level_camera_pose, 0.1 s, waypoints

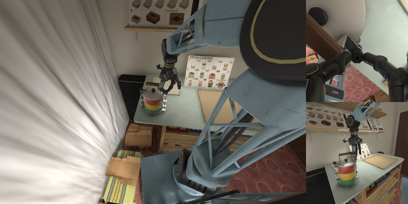R 94 470 534, 2 100 1, 81 -2 59, 18, tips 0 -22 175, 30 102 174, 0 20 177, -30 95 176. Base. Camera 697, 0 74 67, 100 0 0
R524618383502600501581498559018t500500500i500500500m500500500r500500500 B500500500

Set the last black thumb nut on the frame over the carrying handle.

R523618384502600501581498559020t500499500i500501500m500501500r500501500
